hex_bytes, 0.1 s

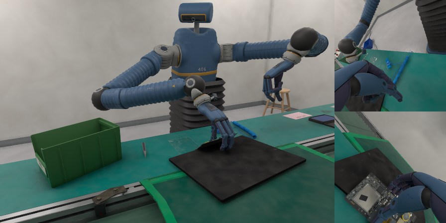R 172 335 708, 6 99 -11, 49 -12 -86, 71, tips 15 -1 143, 23 84 142, 6 87 142, -10 86 137. L 441 209 846, 13 99 -3, 98 -14 -17, 0, tips 17 -30 144, 15 -56 142, 6 -32 79, -9 -32 71. Camera 358, -1 28 96, 100 5 0

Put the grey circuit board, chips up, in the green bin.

8027EC7FC7F87FE7FF7BE8007F47FC80080D800800800800800800800800801800800800800FAF800800800800800800800800800800800800
